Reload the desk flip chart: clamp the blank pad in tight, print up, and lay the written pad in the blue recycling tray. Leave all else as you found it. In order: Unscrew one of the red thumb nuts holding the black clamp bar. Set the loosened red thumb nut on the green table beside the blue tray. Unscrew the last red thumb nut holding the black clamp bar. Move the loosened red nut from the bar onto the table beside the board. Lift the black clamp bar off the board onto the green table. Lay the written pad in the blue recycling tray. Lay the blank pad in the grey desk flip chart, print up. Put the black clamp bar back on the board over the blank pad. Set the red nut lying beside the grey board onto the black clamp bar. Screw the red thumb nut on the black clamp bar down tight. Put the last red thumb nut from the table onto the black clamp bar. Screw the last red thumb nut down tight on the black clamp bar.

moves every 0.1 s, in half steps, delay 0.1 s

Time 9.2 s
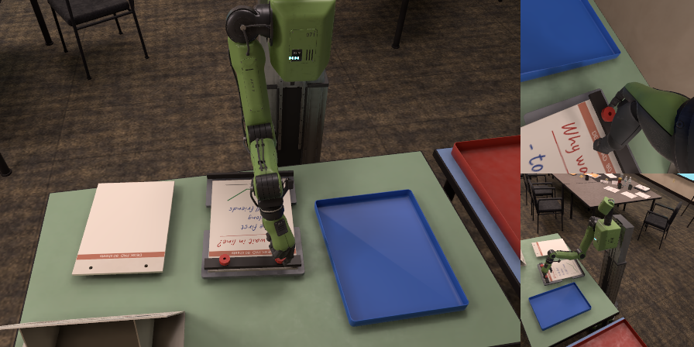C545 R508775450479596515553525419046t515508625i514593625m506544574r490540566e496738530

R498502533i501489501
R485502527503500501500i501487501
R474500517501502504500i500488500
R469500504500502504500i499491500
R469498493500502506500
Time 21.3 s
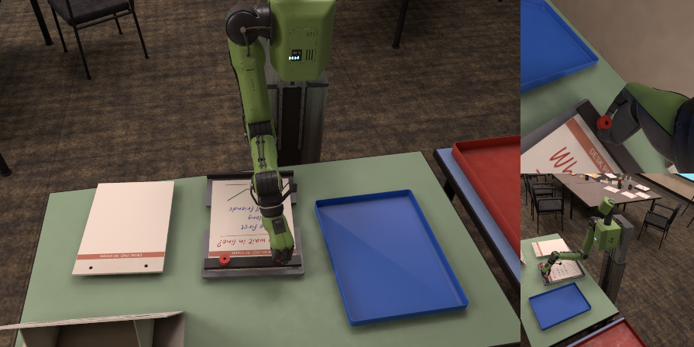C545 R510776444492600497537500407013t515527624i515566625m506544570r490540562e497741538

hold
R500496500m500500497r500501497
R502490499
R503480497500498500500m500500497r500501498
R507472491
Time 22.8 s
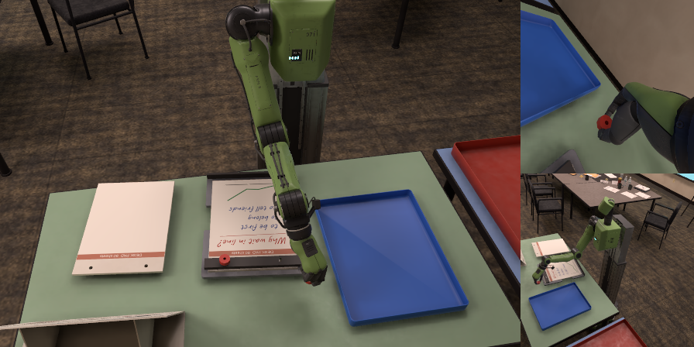C545 R531771422492600496552501415014t515527624i515566625m506545562r490543556e506726515

R524534480500498500500
R519536484
R516538487497502499500
R512538491
R507536497
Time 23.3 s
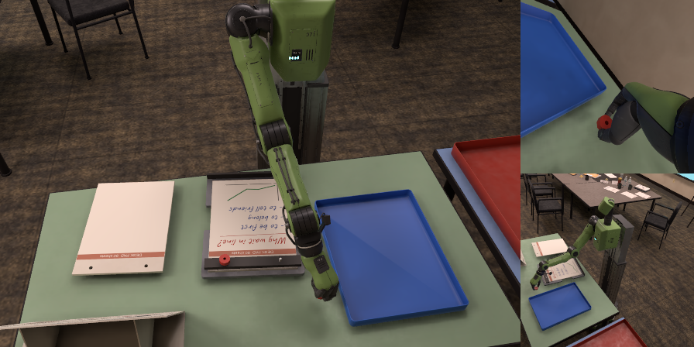C545 R537780417493600496553501415014t515527624i515566625m506545562r490543556e507719507

R502532499500502500500t503519495r500501500
R500524500
R500512500
hold
hold
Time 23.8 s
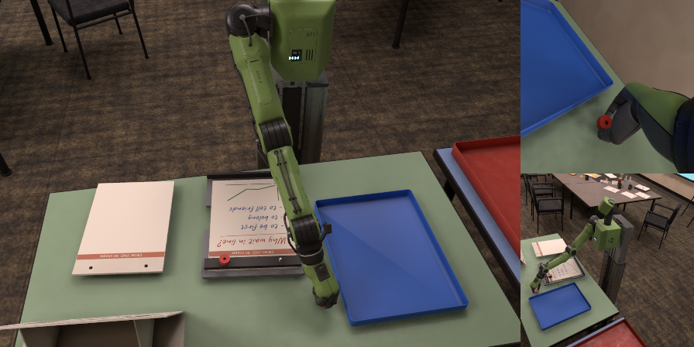C545 R538788416493600496552500415014t516527624i515566625m506545562r490543556e507715503

R500502500t502514496i502487496
Rt500505499i500495499
Rt500499500i500501500
Rt500498500i500502500
Rt500497500i500503500
Rt500496500i500504500
Rt500490500i500510500m500499505r500498504
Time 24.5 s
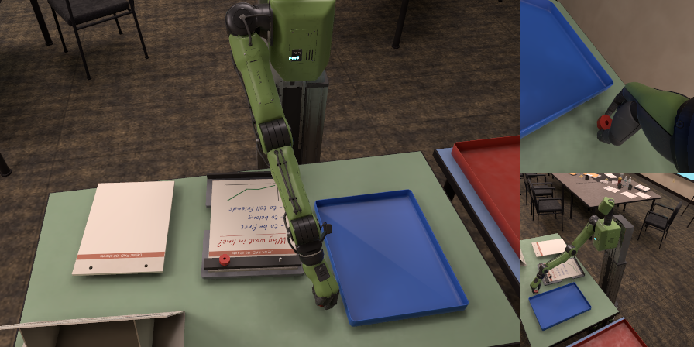C545 R538788416492600496552500415018t515524625i515569625m506545562r490543556e507715503

Rt500492500i500508500m500499506r500497506
Rm500500507r500497507
Rm500500506r500499505
Rm500500505r500500504
hold
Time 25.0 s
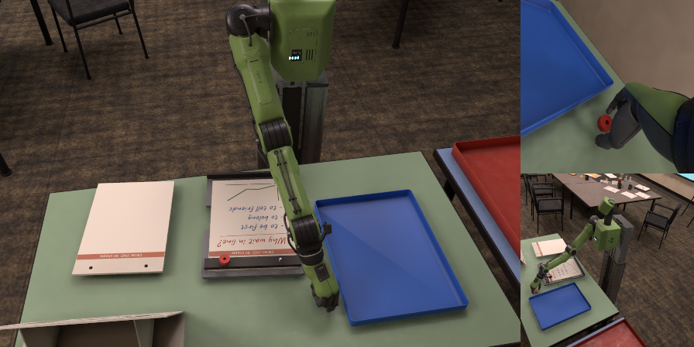C545 R538788416492600496552500415031t515516625i515578625m506544570r490540563e507715503

Rm500500502
hold
hold
R502492499t500493500i500507500
R500484500
R496476500
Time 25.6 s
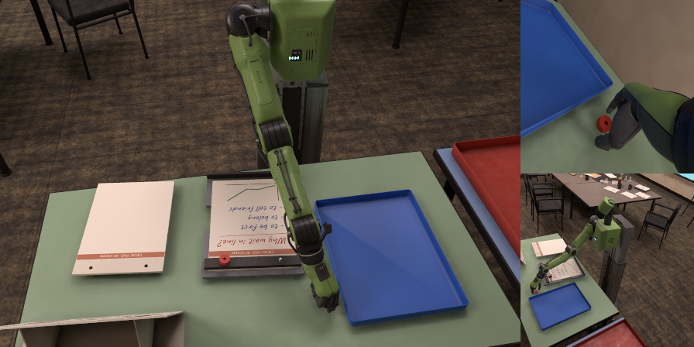C545 R538787416493600496552500415036t515512625i515582626m506544574r490540566e507715503

R492468501
R482464503
R474464506
R467464509499502503500
R465464514
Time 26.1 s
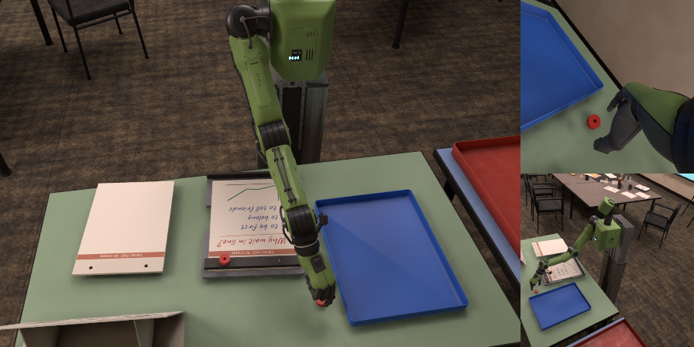C545 R534778417492600496552500415041t515509625i515585625m506544574r490540566e506720508

R462466517501502502500
R457468521503504503500
R444478522505510502500
R430490523509518501500
R417498524513524501500
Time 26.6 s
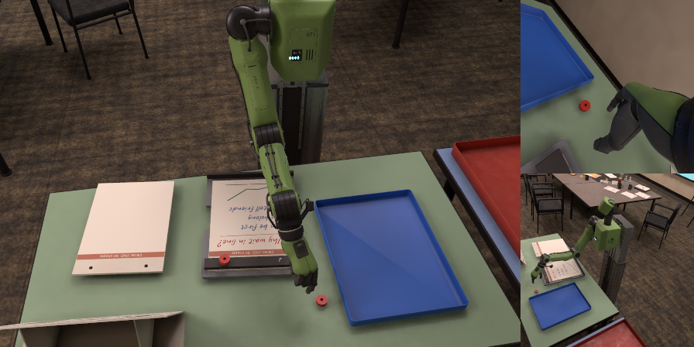C545 R521770422490599498546503412041t515508625i515585625m506544574r490540566e502727514

R407502526516528502500
R404502529514532503500
R406500533514532503500
R406498535514534503500
R407494537512534504500
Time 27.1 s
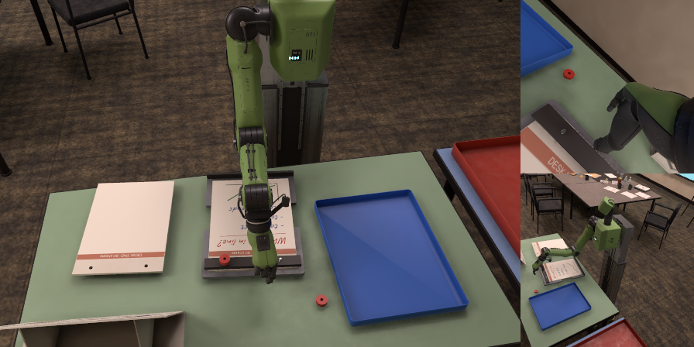C545 R494770432491598516517517403041t515508625i515585625m506544574r490540566e487733519

R408490540510534505500
R411490542510534505500
R423494539510532505500
R440500532508524503500
R462506519503514503500
